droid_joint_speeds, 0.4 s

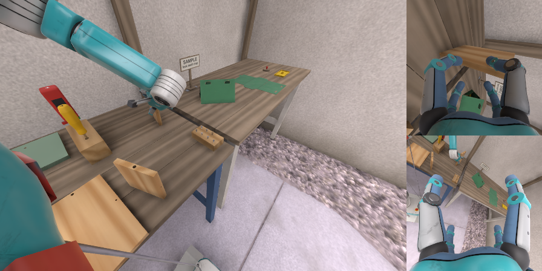R joints 37 66 17 104 -58 92 -110, 398 -327 1435, 27 85 -46, 94 -34 -6, 126, tips 0 -73 123, 72 0 123, 0 72 123, -72 0 123. L joints 49 58 -87 103 21 -101 3, 431 473 989, 32 79 -53, -51 61 60, 59, tips 0 36 123, 36 0 123, 0 -36 123, -37 0 123. Torso joints 642. Base. Head 35 42. Camera 144 48 1243, 61 43 -67, 57 -82 0

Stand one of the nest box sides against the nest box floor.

[0.00, 0.00, 0.00, 0.00, 0.00, 0.00, 0.00, 0.00, 0.000, 0.000, 0.000, 0.000, 0.000, 0.000, 0.000, 0.000, 0.000, 0.000, 0.000, 0.000, -0.01, 0.00, 0.00, -0.04, -0.01, 0.04, -0.01, 0.58, 0.000, -0.011, -0.003, -0.016, 0.000, -0.003, 0.000, 0.016, -0.003, 0.016, 0.000, -0.003, 0.000, 0.000, 0.000, 0.000, 0.00, 0.00]
